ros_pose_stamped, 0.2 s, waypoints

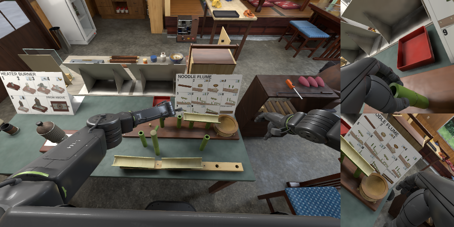R 423 -369 290, 0 0 -100, 100 1 0, 72, tips 13 -3 105, 18 81 106, 3 82 106, -11 82 102, -23 82 89. L 606 65 99, -4 2 -100, -87 -50 3, 19, tips 13 -21 105, 17 -53 105, 3 -54 105, -11 -47 102, -23 -49 91. Base. Camera 128 0 769, 60 2 -80, 3 -100 0
right_pose: {position: {x: 0.4232, y: -0.3693, z: 0.2896}, orientation: {x: -0.703, y: -0.711, z: -0.001, w: 0.001}}
right_gripper: {position: 0.0721}
right_thumb: {thumb_x: 0.0128, thumb_y: -0.0031, thumb_z: 0.1047}
right_index: {index_x: 0.0177, index_y: 0.0814, index_z: 0.1055}
right_middle: {middle_x: 0.0032, middle_y: 0.0819, middle_z: 0.1055}
right_ring: {ring_x: -0.0106, ring_y: 0.0823, ring_z: 0.1024}
right_little: {little_x: -0.0233, little_y: 0.0820, little_z: 0.0888}
left_pose: {position: {x: 0.6062, y: 0.0652, z: 0.0988}, orientation: {x: 0.866, y: -0.500, z: -0.023, w: 0.002}}
left_gripper: {position: 0.0192}
left_thumb: {thumb_x: 0.0126, thumb_y: -0.0214, thumb_z: 0.1046}
left_index: {index_x: 0.0172, index_y: -0.0529, index_z: 0.1052}
left_middle: {middle_x: 0.0032, middle_y: -0.0537, middle_z: 0.1052}
left_ring: {ring_x: -0.0108, ring_y: -0.0469, ring_z: 0.1024}
left_little: {little_x: -0.0233, little_y: -0.0488, little_z: 0.0915}
base: {forward: 0.0000, left: 0.0000, turn_left: 0.000}

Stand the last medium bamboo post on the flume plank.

right_pose: {position: {x: 0.4232, y: -0.3692, z: 0.2897}, orientation: {x: -0.703, y: -0.711, z: -0.001, w: 0.001}}
right_thumb: {thumb_x: 0.0129, thumb_y: -0.0033, thumb_z: 0.1047}
right_index: {index_x: 0.0177, index_y: 0.0818, index_z: 0.1055}
right_middle: {middle_x: 0.0033, middle_y: 0.0817, middle_z: 0.1055}
right_ring: {ring_x: -0.0107, ring_y: 0.0822, ring_z: 0.1024}
right_little: {little_x: -0.0231, little_y: 0.0819, little_z: 0.0888}
left_pose: {position: {x: 0.6060, y: 0.0650, z: 0.0975}, orientation: {x: 0.866, y: -0.500, z: -0.023, w: 0.002}}
left_gripper: {position: 0.0047}
left_thumb: {thumb_x: 0.0136, thumb_y: -0.0372, thumb_z: 0.1006}
left_index: {index_x: 0.0168, index_y: -0.0450, index_z: 0.1026}
left_middle: {middle_x: 0.0036, middle_y: -0.0470, middle_z: 0.1025}
left_little: {little_x: -0.0232, little_y: -0.0494, little_z: 0.0915}
